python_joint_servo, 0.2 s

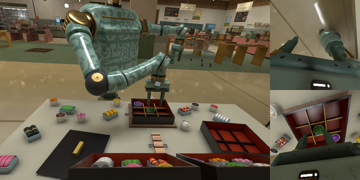R joints 56 20 -65 105 104 -133 -11, 406 -62 85, 0 1 -100, -74 -67 -1, 52. L joints 117 97 -110 135 127 -114 76, 291 399 209, -1 0 -100, 0 -100 0, 110. Torso joints 357. Base. Camera 707 -640 447, -54 73 -42, 78 62 7
right.servo_j([0.973, 0.352, -1.142, 1.841, 1.815, -2.325, -0.188])
right.gripper.move(0.052)
left.servo_j([2.049, 1.702, -1.916, 2.364, 2.218, -1.992, 1.329])
left.gripper.move(0.110)
torso.move(0.357)
base.move(0.000, 0.000, 0.000)

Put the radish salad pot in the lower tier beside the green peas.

right.servo_j([1.018, 0.278, -1.085, 1.656, 1.797, -2.321, -0.315])
right.gripper.move(0.059)
left.servo_j([2.049, 1.702, -1.917, 2.364, 2.218, -1.992, 1.328])
